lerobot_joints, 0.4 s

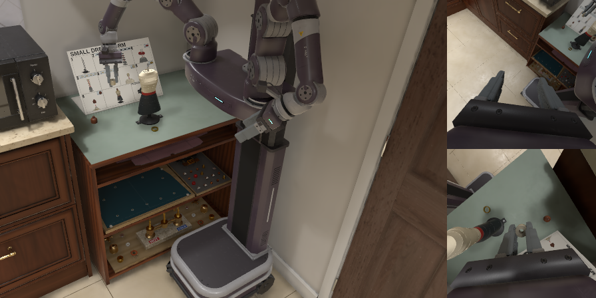R joints 64 50 21 78 19 46 35, 282 -532 1016, 11 30 -95, 91 -41 -2, 21. L joints 70 1 29 117 -141 -68 -152, 252 330 1234, 42 -58 -70, -82 -58 -1, 69. Torso joints 898. Base. Camera 941 1085 1884, -52 -63 -58, -80 59 7
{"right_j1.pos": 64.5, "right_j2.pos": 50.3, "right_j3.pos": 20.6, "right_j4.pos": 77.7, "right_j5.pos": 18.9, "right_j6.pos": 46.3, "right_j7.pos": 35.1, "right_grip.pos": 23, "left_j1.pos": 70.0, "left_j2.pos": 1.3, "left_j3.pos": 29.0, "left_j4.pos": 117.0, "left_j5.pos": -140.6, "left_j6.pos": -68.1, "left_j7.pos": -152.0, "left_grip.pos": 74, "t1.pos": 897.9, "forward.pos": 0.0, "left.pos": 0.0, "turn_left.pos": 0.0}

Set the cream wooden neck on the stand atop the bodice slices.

{"right_j1.pos": 65.3, "right_j2.pos": 43.2, "right_j3.pos": 21.4, "right_j4.pos": 83.5, "right_j5.pos": 10.7, "right_j6.pos": 50.2, "right_j7.pos": 22.2, "right_grip.pos": 1, "left_j1.pos": 70.0, "left_j2.pos": 1.3, "left_j3.pos": 29.0, "left_j4.pos": 117.0, "left_j5.pos": -140.6, "left_j6.pos": -68.1, "left_j7.pos": -152.0, "left_grip.pos": 74, "t1.pos": 897.9, "forward.pos": -0.2, "left.pos": 0.0, "turn_left.pos": 0.0}
